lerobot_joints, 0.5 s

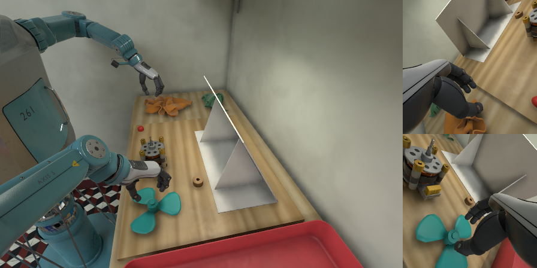R joints 89 61 -110 132 32 -54 69, 412 -191 99, 0 0 -100, 92 38 0, 50, tips 15 14 124, 24 78 125, 7 79 125. L joints 111 82 -118 128 64 -45 32, 429 308 167, 0 0 -100, -92 39 0, 32, tips 15 -23 124, 24 -70 125, 6 -70 125. Torso joints 319. Base. Camera 482 -548 547, 16 79 -60, 98 -20 1
{"right_j1.pos": 88.8, "right_j2.pos": 61.4, "right_j3.pos": -110.1, "right_j4.pos": 132.3, "right_j5.pos": 32.3, "right_j6.pos": -54.2, "right_j7.pos": 69.1, "right_grip.pos": 52, "right_thumb_x.pos": 15.0, "right_thumb_y.pos": 14.1, "right_thumb_z.pos": 124.4, "right_index_x.pos": 23.7, "right_index_y.pos": 78.2, "right_index_z.pos": 125.5, "right_middle_x.pos": 6.6, "right_middle_y.pos": 78.9, "right_middle_z.pos": 125.4, "left_j1.pos": 111.2, "left_j2.pos": 82.3, "left_j3.pos": -117.7, "left_j4.pos": 127.8, "left_j5.pos": 63.9, "left_j6.pos": -45.4, "left_j7.pos": 32.4, "left_grip.pos": 33, "left_thumb_x.pos": 15.1, "left_thumb_y.pos": -23.2, "left_thumb_z.pos": 124.1, "left_index_x.pos": 23.8, "left_index_y.pos": -69.7, "left_index_z.pos": 125.4, "left_middle_x.pos": 6.5, "left_middle_y.pos": -70.0, "left_middle_z.pos": 124.9, "t1.pos": 319.0, "forward.pos": 0.0, "left.pos": 0.0, "turn_left.pos": 0.0}

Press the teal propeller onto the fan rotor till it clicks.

{"right_j1.pos": 86.4, "right_j2.pos": 60.7, "right_j3.pos": -110.4, "right_j4.pos": 130.7, "right_j5.pos": 29.7, "right_j6.pos": -52.8, "right_j7.pos": 69.6, "right_grip.pos": 46, "right_thumb_x.pos": 15.6, "right_thumb_y.pos": 16.2, "right_thumb_z.pos": 124.0, "right_index_x.pos": 23.7, "right_index_y.pos": 77.2, "right_index_z.pos": 125.4, "right_middle_x.pos": 6.6, "right_middle_y.pos": 76.8, "right_middle_z.pos": 124.9, "left_j1.pos": 111.2, "left_j2.pos": 82.3, "left_j3.pos": -117.7, "left_j4.pos": 127.8, "left_j5.pos": 63.8, "left_j6.pos": -45.4, "left_j7.pos": 32.4, "left_grip.pos": 33, "left_thumb_x.pos": 15.3, "left_thumb_y.pos": -24.0, "left_thumb_z.pos": 124.1, "left_index_x.pos": 23.8, "left_index_y.pos": -69.3, "left_index_z.pos": 125.4, "left_middle_x.pos": 6.5, "left_middle_y.pos": -70.1, "left_middle_z.pos": 124.7, "t1.pos": 319.0, "forward.pos": 0.0, "left.pos": 0.0, "turn_left.pos": 0.0}
